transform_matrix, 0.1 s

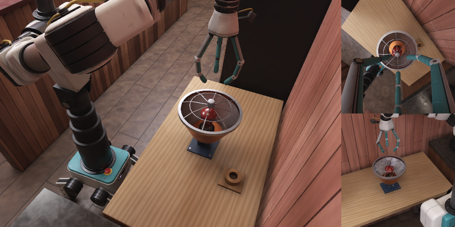R 578 1 330, 1 -3 -100, 20 -98 3, 59, tips 0 -36 200, 31 18 200, -31 18 200. Camera 665 -624 793, -25 66 -71, 94 35 0
matrix: 0.979 0.202 0.014 0.578 0.202 -0.979 -0.026 0.001 0.008 0.028 -1.000 0.330; gripper: 0.059; thumb: 0.000 -0.036 0.200; index: 0.031 0.018 0.200; middle: -0.031 0.018 0.200

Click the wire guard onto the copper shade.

done
